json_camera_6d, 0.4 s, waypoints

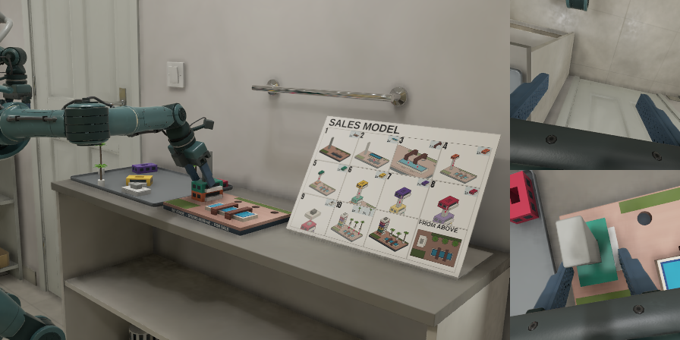R -144 26 1499, 33 78 53, 71 16 -69, 57. L -788 -165 1817, -2 98 21, -74 -15 66, 110. Base. Camera 1216, 2 -98 -21
{"right": {"position": [-0.144, 0.026, 1.499], "rotation": [0.624, -0.602, 0.498, 0.707, 0.163, -0.689], "gripper": 0.057}, "left": {"position": [-0.788, -0.165, 1.817], "rotation": [-0.676, 0.138, -0.724, -0.737, -0.153, 0.659], "gripper": 0.110}, "base": [0.000, 0.000, 0.000]}

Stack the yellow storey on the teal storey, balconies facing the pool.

{"right": {"position": [-0.208, -0.007, 1.502], "rotation": [0.536, -0.622, 0.571, 0.795, 0.144, -0.589], "gripper": 0.092}, "left": {"position": [-0.788, -0.165, 1.817], "rotation": [-0.676, 0.138, -0.724, -0.737, -0.153, 0.659], "gripper": 0.110}, "base": [0.000, 0.000, 0.000]}
